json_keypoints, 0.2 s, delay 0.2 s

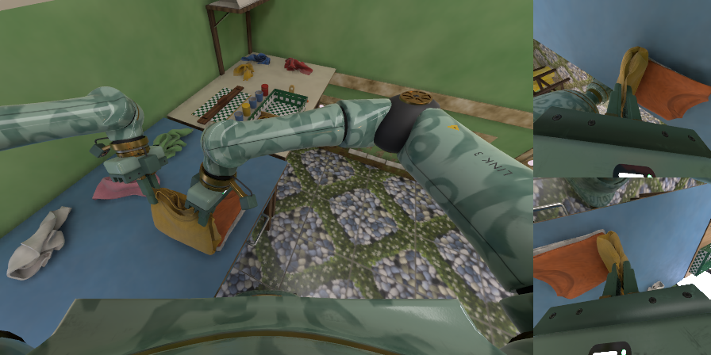R 305 147 967, -29 37 -88, -85 32 42, 7. L 360 286 969, -46 -10 -88, 86 -31 -41, 5. Base. Head 0 54. Camera 137 1 1369, 58 0 -81, 0 -100 0
{"right": {"points": [339.8, 103.0, 1072.8, 315.9, 142.7, 961.3, 293.2, 151.3, 972.4]}, "left": {"points": [414.9, 297.5, 1074.9, 370.6, 282.0, 963.7, 348.8, 289.9, 974.2]}, "base": [0.0, 0.0, 0.000], "head": [0.001, 0.949]}

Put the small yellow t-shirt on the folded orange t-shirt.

{"right": {"points": [380.6, 86.4, 1049.0, 350.2, 129.1, 940.4, 329.7, 136.9, 952.0]}, "left": {"points": [455.5, 282.0, 1051.5, 404.4, 269.3, 943.0, 385.1, 276.3, 953.8]}, "base": [0.2, 0.0, -0.001]}
